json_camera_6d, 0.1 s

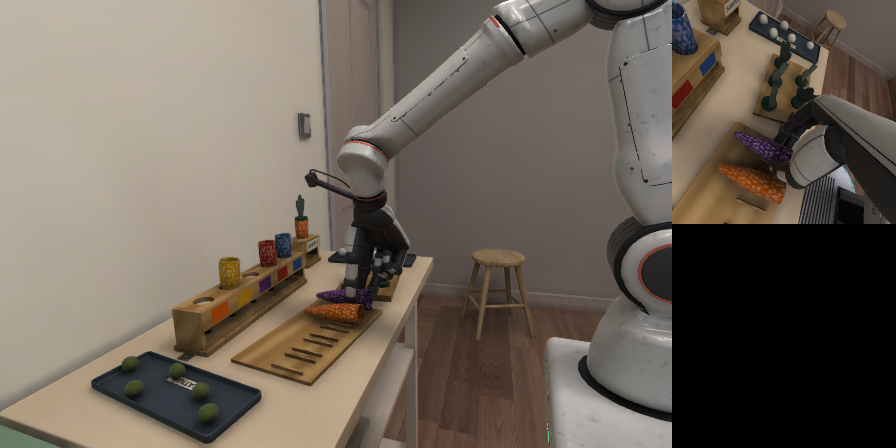R 47 141 805, -20 98 -2, 48 11 87, 31, tips 22 38 176, 34 90 178, 9 92 178, -14 57 88, -30 57 79. Base. Camera 1103, -4 -98 -19
{"arm": {"position": [0.047, 0.141, 0.805], "rotation": [-0.851, -0.168, 0.498, 0.485, 0.114, 0.867], "gripper": 0.031, "thumb": [0.022, 0.038, 0.176], "index": [0.034, 0.090, 0.178], "middle": [0.009, 0.092, 0.178], "ring": [-0.014, 0.057, 0.088], "little": [-0.030, 0.057, 0.079]}, "base": [0.000, 0.000, 0.000]}

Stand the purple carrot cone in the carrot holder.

{"arm": {"position": [0.039, 0.101, 0.799], "rotation": [-0.882, -0.126, 0.453, 0.450, 0.059, 0.891], "gripper": 0.017, "thumb": [0.023, 0.058, 0.171], "index": [0.032, 0.080, 0.175], "middle": [0.009, 0.083, 0.175], "ring": [-0.014, 0.058, 0.084], "little": [-0.030, 0.058, 0.076]}, "base": [0.000, 0.000, 0.000]}
